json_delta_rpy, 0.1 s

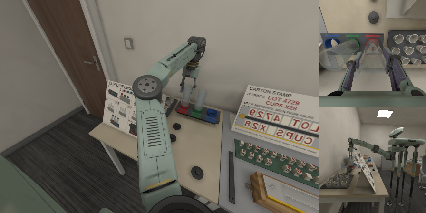R 833 137 233, 0 0 -100, 1 100 0, 53. Base. Head 26 39. Camera 233 38 571, 70 34 -63, 44 -90 0

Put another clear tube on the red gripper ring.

{"arm": {"position": {"x": 0.0, "y": 0.0, "z": -2.4}, "grip": 0.38}}
